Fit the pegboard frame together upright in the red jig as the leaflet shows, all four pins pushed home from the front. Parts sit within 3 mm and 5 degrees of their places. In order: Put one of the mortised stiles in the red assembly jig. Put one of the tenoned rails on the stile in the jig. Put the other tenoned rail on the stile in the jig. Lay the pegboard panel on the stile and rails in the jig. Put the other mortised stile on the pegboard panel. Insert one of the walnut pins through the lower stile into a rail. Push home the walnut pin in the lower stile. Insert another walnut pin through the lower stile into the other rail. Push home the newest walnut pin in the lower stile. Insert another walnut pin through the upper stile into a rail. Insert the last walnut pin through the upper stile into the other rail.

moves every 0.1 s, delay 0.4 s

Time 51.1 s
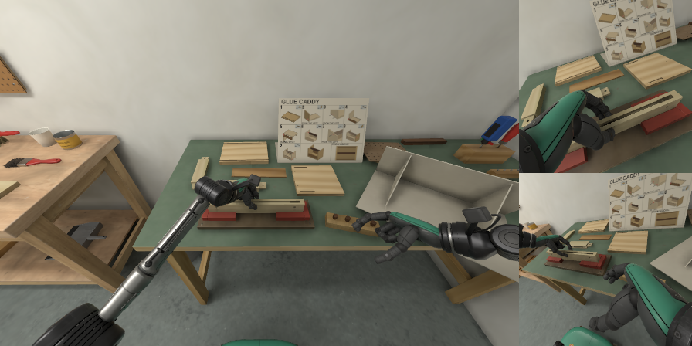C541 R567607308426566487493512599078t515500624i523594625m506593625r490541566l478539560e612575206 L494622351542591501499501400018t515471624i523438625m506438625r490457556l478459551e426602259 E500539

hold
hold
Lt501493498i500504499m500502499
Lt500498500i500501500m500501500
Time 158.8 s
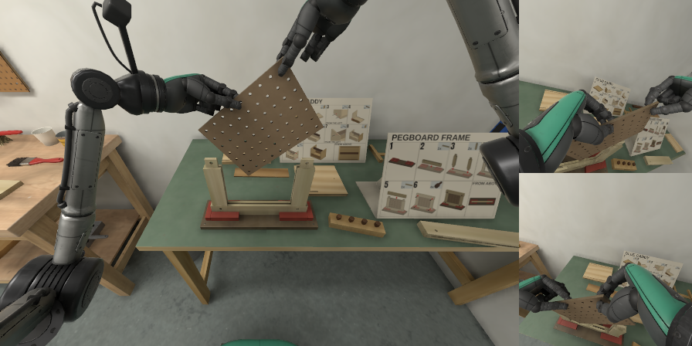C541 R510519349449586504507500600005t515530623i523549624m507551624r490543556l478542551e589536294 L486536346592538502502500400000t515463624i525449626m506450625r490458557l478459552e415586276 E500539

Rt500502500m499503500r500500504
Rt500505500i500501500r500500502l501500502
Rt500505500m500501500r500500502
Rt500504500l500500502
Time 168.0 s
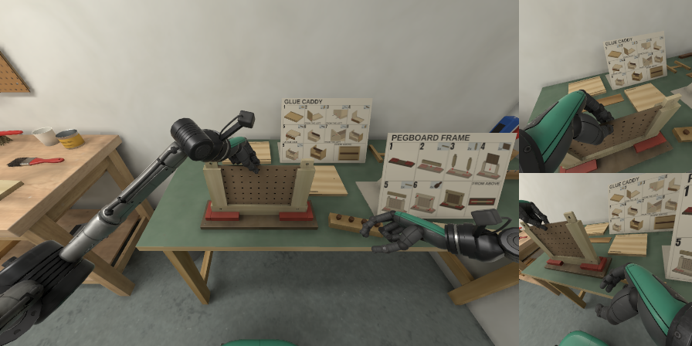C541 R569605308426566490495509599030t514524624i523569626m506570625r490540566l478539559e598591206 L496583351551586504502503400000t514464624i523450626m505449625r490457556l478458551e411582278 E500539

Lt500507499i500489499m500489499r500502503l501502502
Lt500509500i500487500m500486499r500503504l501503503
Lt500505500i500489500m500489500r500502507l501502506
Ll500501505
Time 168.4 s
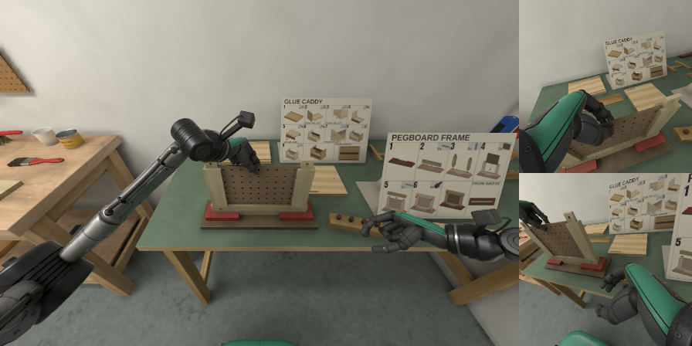C541 R569605307426566490495510599030t514524624i523569626m506570625r490540566l478539559e598591206 L496583350551586504502503400004t515466624i524447626m506447626r490457556l478458551e411582278 E500539

Lr500500504
Lt501499500r500500502l500500502
Lr500500502
Lr500500502l501500502
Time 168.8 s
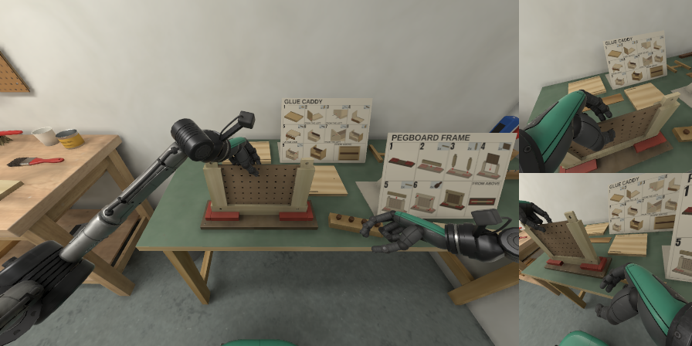C541 R569605307426566490495509599030t514524624i523569626m506570625r490540566l478539559e598591206 L496583350551586504502503400025t514474624i524434626m506434625r490460562l479461556e411582278 E500539

hold
Ll500500501
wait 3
L500500501
hold
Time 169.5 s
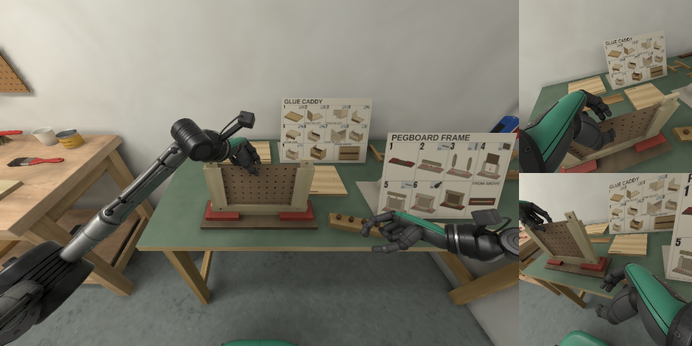C541 R569605307426566490495510599030t514524624i523569626m506570625r490540566l478539559e598591206 L496583350551586504502503400024t515473624i524434626m506433625r490460566l478461560e411582278 E500539

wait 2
L498487500e497492505
L494473498e497488509
L486463494498501498500m501500500e492486507
L478464488495503495500
L467469482492505492500
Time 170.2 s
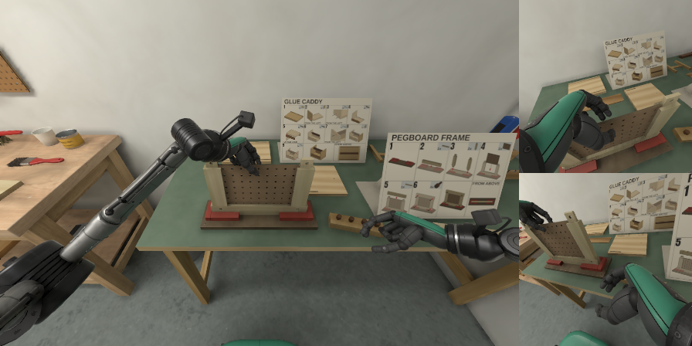C541 R569605307426566490495510599030t514524624i523569626m506570625r490540566l478539559e598591206 L496583351551586504502503400024t515473624i524434626m506433625r490460566l478461560e411582278 E500539

L459479476491506491500
L454489473491506490500
L453496471493505489500
L454505471494504489500
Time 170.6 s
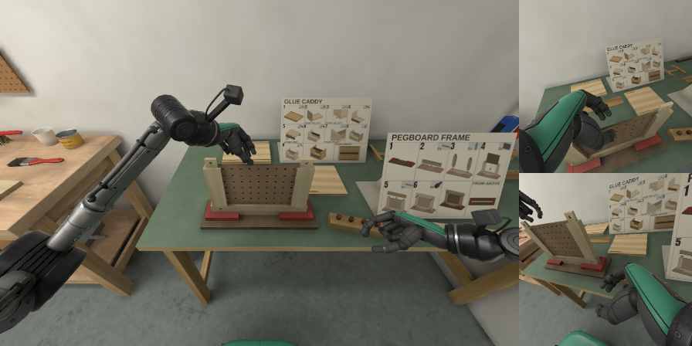C541 R569605307426566490495510599030t514524624i523569625m506570625r490540566l478539559e598591206 L489569347555584499500499400024t515473624i524434626m507433625r490460566l478461560e405577279 E500539

L455512471495502491500
L457519472497501492500e481510443
L458524473498500493500e491514442
L460530474499500495500e501518443
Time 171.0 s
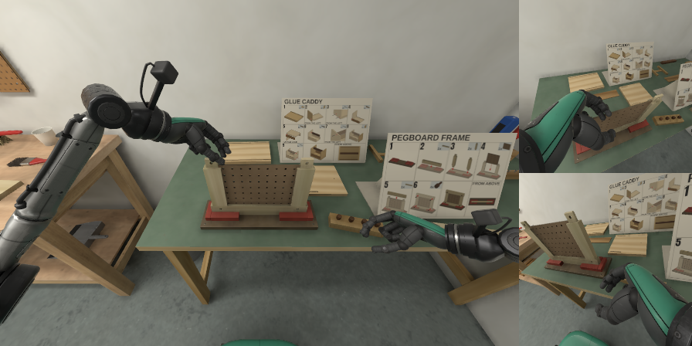C541 R569605307426566490495510599030t514524624i523569626m506570625r490540566l478539559e598591206 L472564336566574487492489401024t515473624i524434626m507433625r490460566l478461560e392578263 E500539

L462533476500499497500
L465537477500499498500
L467539478501499499500
L469541479501499500500
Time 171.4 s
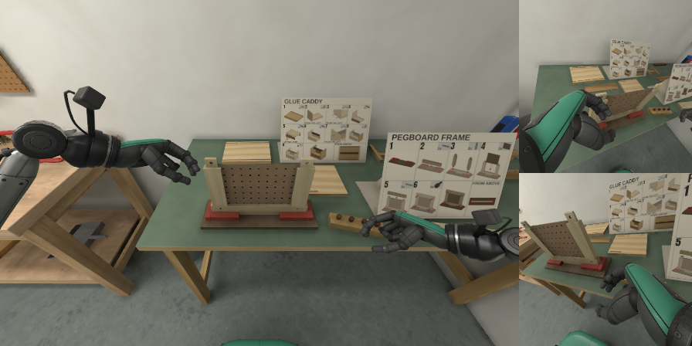C541 R569605307425566490495509599030t514524624i523569626m506570625r490540566l478539559e598591206 L455572325573566484490487401024t515473624i524434626m507433625r490460566l478461560e387583239 E500539

L471543480501498501500
L474546482501498502500
L478544485501499502500
L487529491
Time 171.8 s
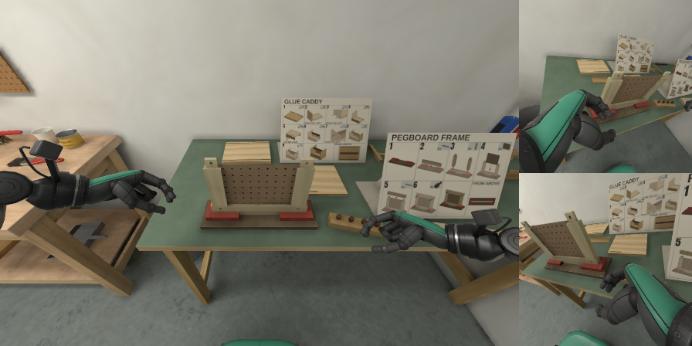C541 R569605307426566490495509599030t514524624i523569626m506570625r490540566l478539559e598591206 L441586316575564486491489401024t515473624i524434626m507433625r490460566l478461560e394590220 E500539

L495511497501500501500
L499501500
hold
L500500500
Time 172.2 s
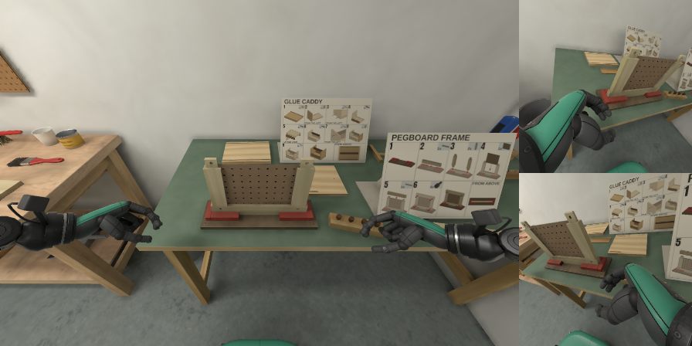C541 R569605308426566490495509599030t514524624i523569626m506570625r490540566l478539559e598591207 L431604309575566489494490401024t515473624i524434626m507433625r490460566l478461560e400592209 E500539

B500495500
B501486500
B501476500
B502467500
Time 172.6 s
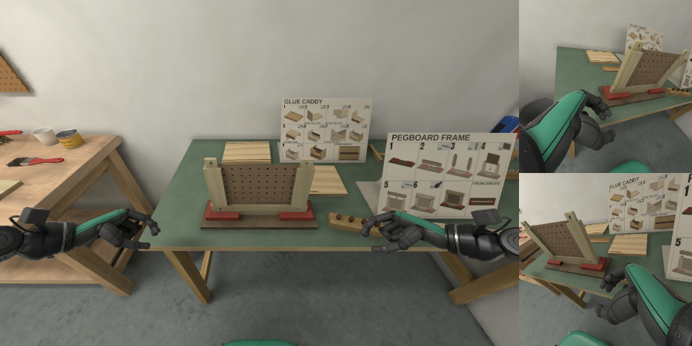C541 R569605307426566490495509599030t514524624i523569626m506570625r490540566l478539559e598591206 L430605309574566489494491401024t515473624i524434626m507433625r490460566l478461560e400592208 E500539

B502458499
B502451499
B502446499
B503444500
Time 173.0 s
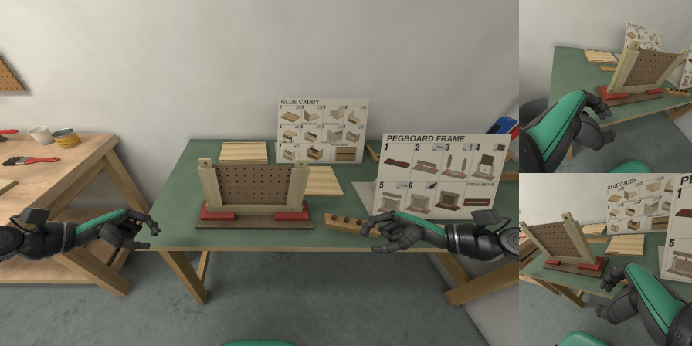C541 R569605307426566490495510599030t514524624i523569626m506570625r490540566l478539559e599591206 L430606309574566489494491401024t515473624i524434626m507433625r490460566l478461560e401592208 E500539

B503443500
R500500501 B502444500
B502446499
B502452499
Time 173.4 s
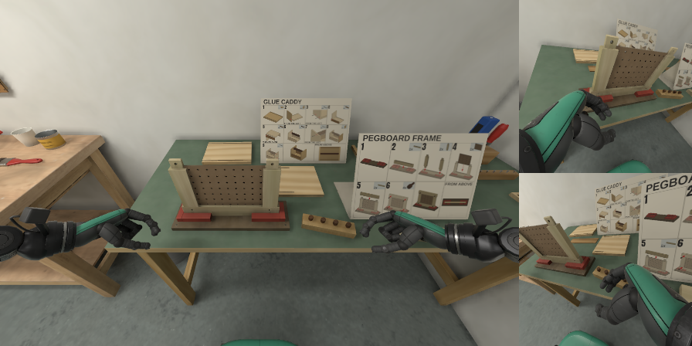C541 R569605308426566490495509599030t514524624i523569626m506570625r490540566l478539559e598591207 L430605309574566489494491401024t515473624i524434626m507433625r490460566l478461560e400592209 E500539

B502459499
B501468500
B501477500
B501488500
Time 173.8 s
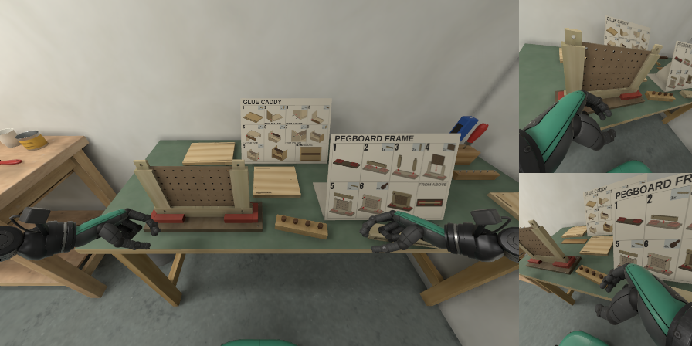C541 R569605308425566490495509599030t514524624i523569626m506570625r490540566l478539559e597591207 L430605309574567489494491401024t515473624i524434626m507433625r490460566l478461560e400592209 E500539

hold
hold
hold
hold
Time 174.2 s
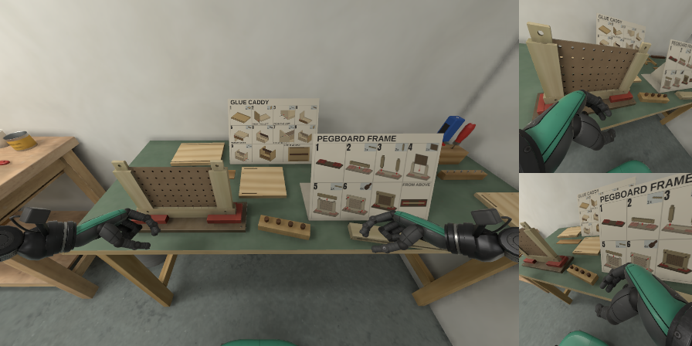C541 R569605308425566490495509599030t514524624i523569626m506570625r490540566l478539559e597591207 L430605309574567489494491401024t515473624i524434626m507433625r490460566l478461560e399592209 E500539

hold
R519499509501502496500t501496500i500504500m500503500
R535498518502504491500t501491500i500509500m500509500
R544499523503506488500t500486500i500514500m500514500
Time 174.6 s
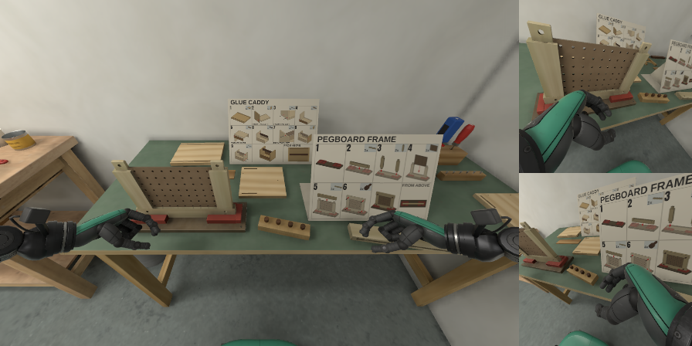C541 R569605308426566490495509599030t514524624i523569626m506570625r490540566l478539559e598591207 L430605309574566489494491401024t515473624i524434626m507433625r490460566l478461560e401592209 E500539

R545504521503506488500t500484500i500516500m500516500
R545509518503505489500t500488500
R545514515502505489500m500506500
R543520512502504488500
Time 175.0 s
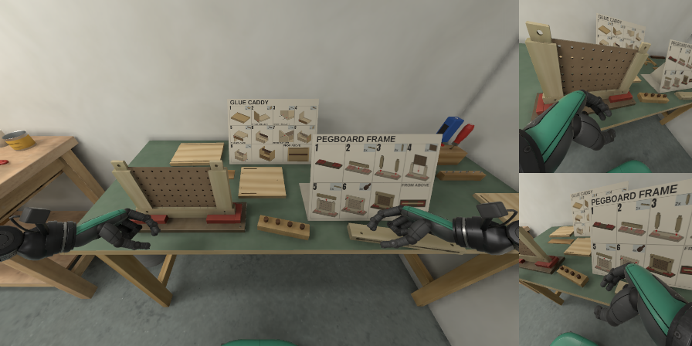C541 R580605313432573495501507600047t515516624i523578626m506578625r490540566l478539559e602589211 L430605309574566489494491401024t515473624i524434626m507433625r490460566l478461560e400592209 E500539

R542524510501504488500
R540527509501504489500
R540528508501504489500
R539530506501503489500
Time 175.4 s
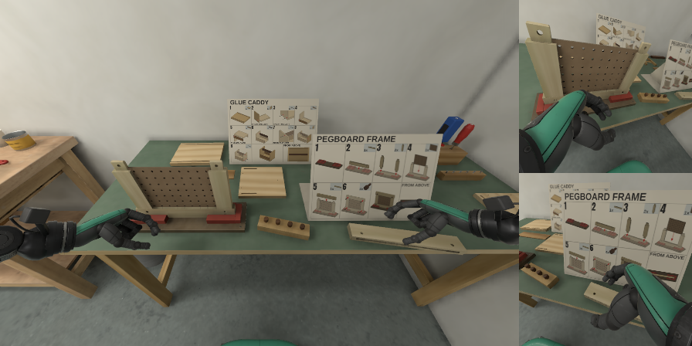C541 R599611320444583502508504600069t515505624i523589626m506589625r490540566l478539559e606587215 L430605309574566489494491401024t515473624i524434626m507433625r490460566l478461560e400592209 E500539

R537528504501503490500
R524518502500502493500
hold
hold
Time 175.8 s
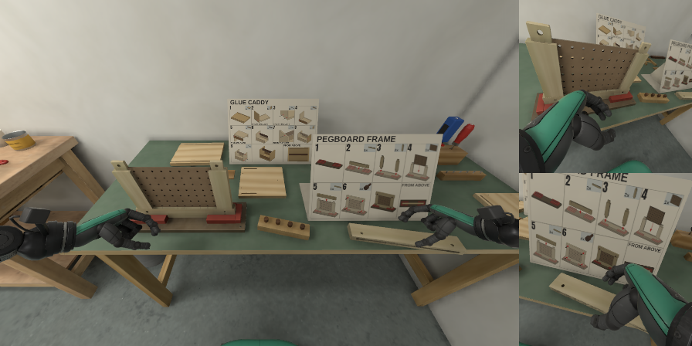C541 R616622323457590505514501599070t515504624i523589626m506589625r490540566l478539559e607586218 L430605309574566489494491401024t515473624i524434626m507433625r490460566l478461560e400592209 E500539

hold
hold
hold
R500501500
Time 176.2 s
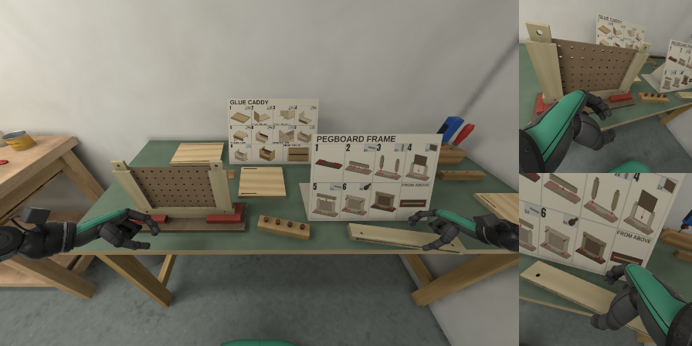C541 R623627324463593505515500599070t515504624i523589626m506589625r490540566l478539559e608586219 L430605309574566489494491401024t515473624i524434626m507433625r490460566l478461560e400592209 E500539

hold
R499500501
hold
hold
R502507500501501500500
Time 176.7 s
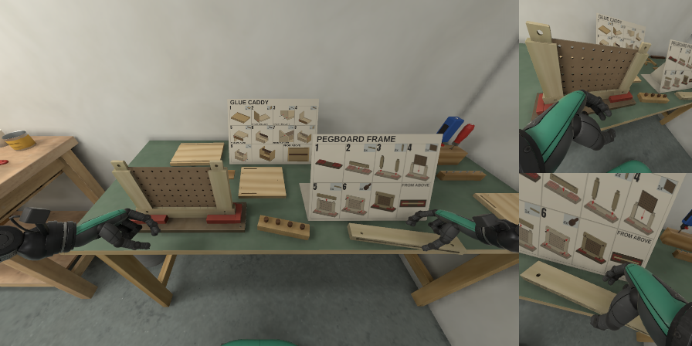C541 R623627324463593505515500599070t515504624i523589626m506589625r490540566l478539559e607586219 L430605309574566489494491401024t515473624i524434626m507433625r490460566l478461560e400592209 E500539

R503514501
R502518500500501500500
R501515500
R500510500
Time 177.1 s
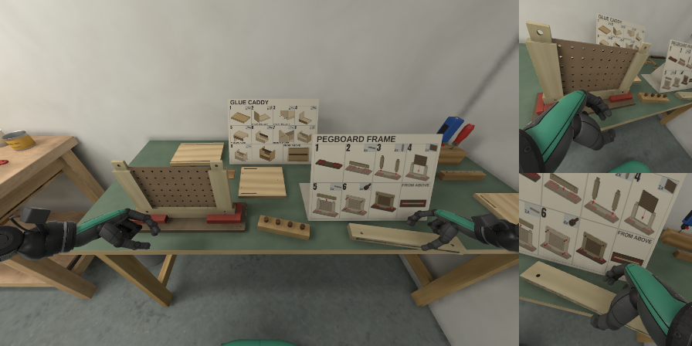C541 R622627324463593506515500599070t515504624i523589626m506589625r490540566l478539559e607586220 L430605309574566489494491401024t515473624i524434626m507433625r490460566l478461560e400592209 E500539

hold
hold
hold
Rt500506500i500496500m500495500
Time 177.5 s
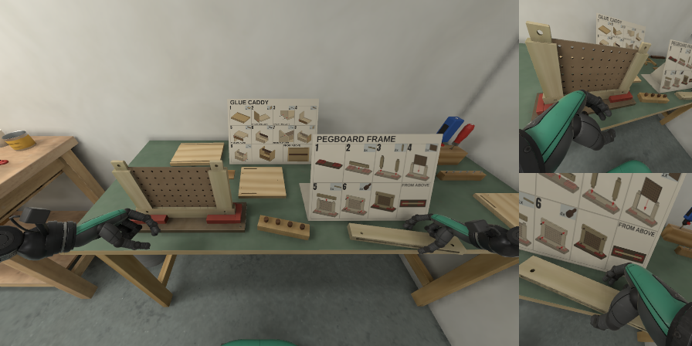C541 R623634324463593506517500599070t515504624i523589626m506589625r490540566l478539559e606588220 L430605309574566489494491401024t515473624i524434626m507433625r490460566l478461560e400592209 E500539

hold
Rt500506500i500496500m500495500
Rt500505500i500496500m500495500
Rt500505500i500496500m500495500
Ri500496500m500495500
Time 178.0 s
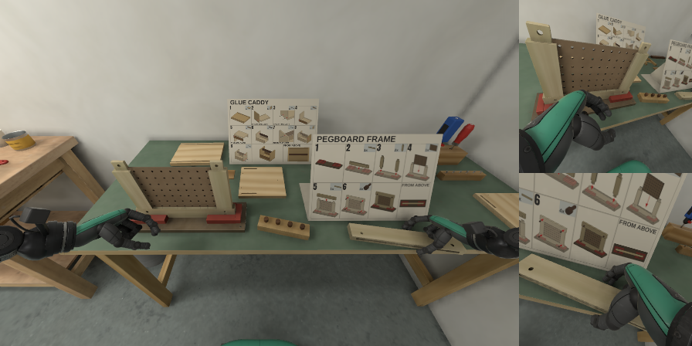C541 R623634324463593506517500599065t515507624i523587626m506587625r490540566l478539559e606588220 L430605309574566489494491401024t515473624i524434626m507433625r490460566l478461560e400592209 E500539

Rt500504500i500495500m500495500
Rt500504500i500495500m500495500
Rt500504500i500495500m500501500
Rt500499500i500498500
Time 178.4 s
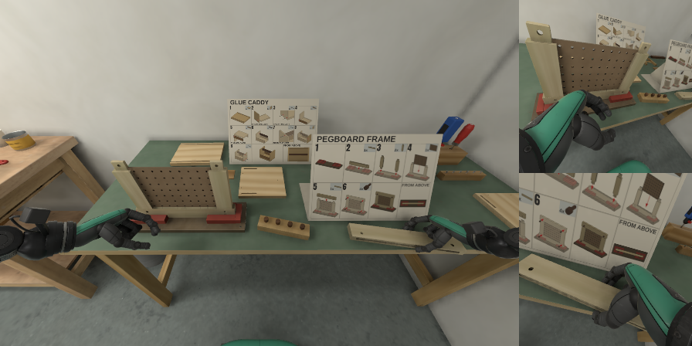C541 R623634324463593506517500599053t515513624i523582626m506580625r490540566l478539559e606588220 L430605309574566489494491401024t515473624i524434626m507433625r490460566l478461560e400592209 E500539

Rt501515498i500493499m500492498r500500499l501500499
Rt502531492i499485497m499483495r500500497l501500497
Rt504542485i498478494m499479493
Rt504541486i498479495r500500497
Rt504541485i498477494m500478493r500500497l501501498
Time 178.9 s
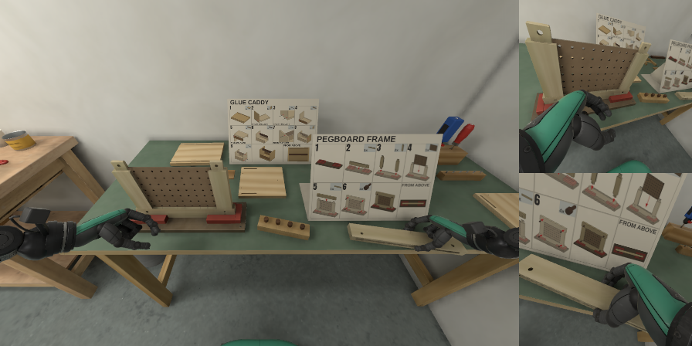C541 R623634325463593506517500599049t515515624i524578626m506579625r490540566l478539559e606588220 L430605309574566489494491401024t515473624i524434626m507433625r490460566l478461560e400592209 E500539

Rt504541485l501501498
Rr500500497l500501498
hold
Rr500501497l500500498
R500494500
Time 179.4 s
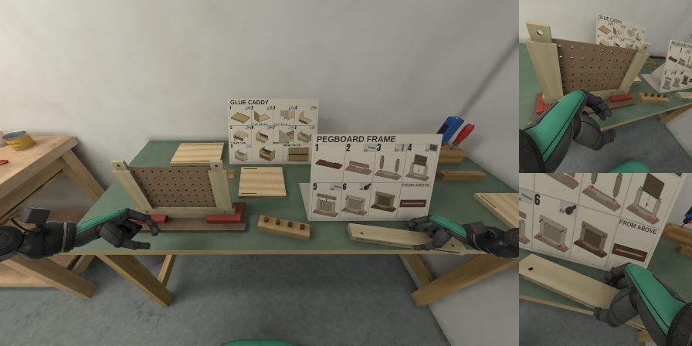C541 R623634324463593506517500599044t515518624i524576625m507576625r490540561l479540555e606588220 L430605309574566489494491401024t515473624i524434626m507433625r490460566l478461560e400592209 E500539

R500485500r500501498l500501498
R500477500
R500474500r499501498
R500479500
hold
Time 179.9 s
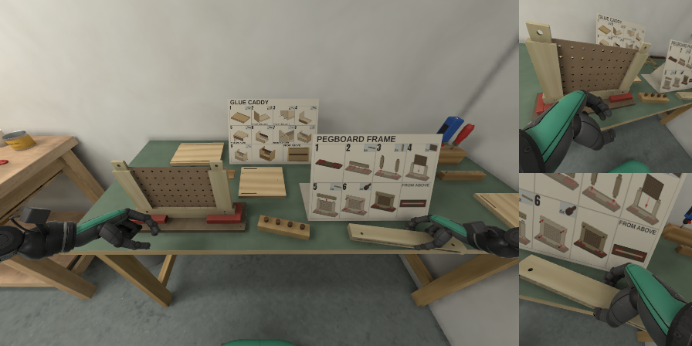C541 R623632324463593506517500599044t515518624i524576625m507576625r490541558l479540552e606587220 L430605309574566489494491401024t515473624i524434626m507433625r490460566l478461560e400592208 E500539

R500497500
hold
hold
R493491500502498500500
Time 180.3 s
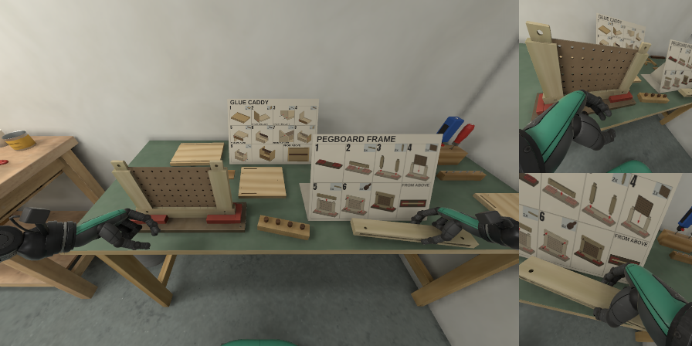C541 R623624324463593507517500599044t515518624i524576625m507576625r490542556l478541552e608585219 L430605309574566489494491401024t515473624i524434626m507433625r490460566l478461560e400592209 E500539

R487482501504496500500
R483477502505494501500
R481476503505494501500
R476474503506493501500e501498497
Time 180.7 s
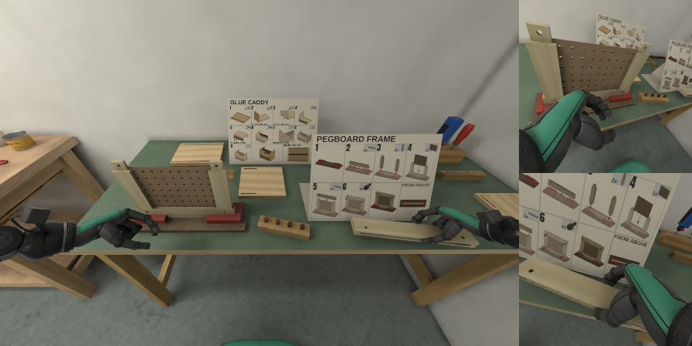C541 R622623325463593507516499599044t515518624i524576625m507576625r490542556l478541552e608585219 L430605309574566489494491401024t515473624i524434626m507433625r490460566l478461560e400592208 E500539

R472471504507491501500
R467469505509490501500
R464469506511490501500
R462470506511490501500
